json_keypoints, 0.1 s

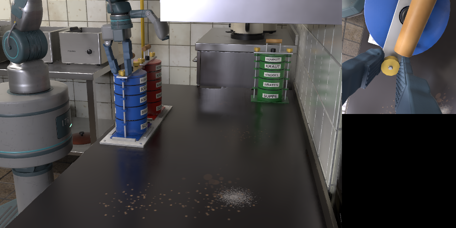R 471 -217 237, 7 0 -100, 100 -4 7, 23. Base. Camera 770 -1426 505, -12 94 -32, 99 13 0
{"arm": {"points": [463.4, -216.6, 356.8, 450.1, -215.9, 235.7, 492.8, -217.8, 238.5]}, "base": [0.0, 0.0, 0.000]}

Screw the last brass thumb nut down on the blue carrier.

{"arm": {"points": [462.5, -218.6, 357.5, 460.7, -217.5, 237.1, 477.7, -227.9, 238.4]}, "base": [0.0, 0.2, 0.000]}
